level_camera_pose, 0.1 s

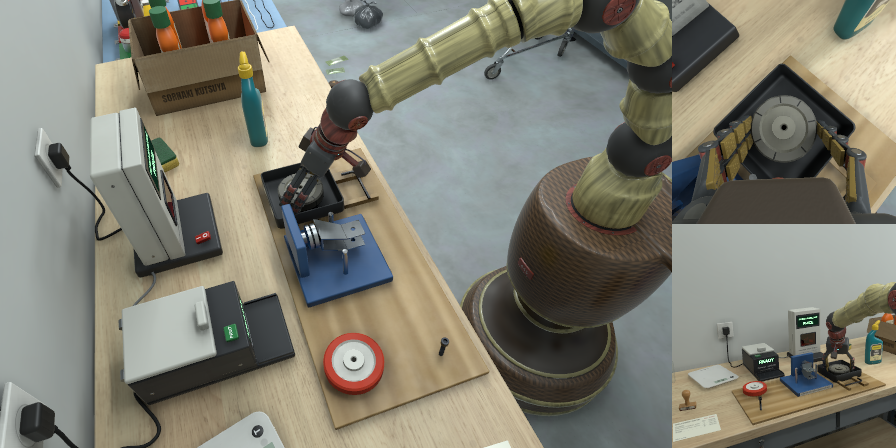R -97 717 703, -38 91 18, 43 0 90, 99. Camera 754, -3 77 64, 100 3 0
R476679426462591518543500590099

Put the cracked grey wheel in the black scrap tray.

R476680426462591518543500590089
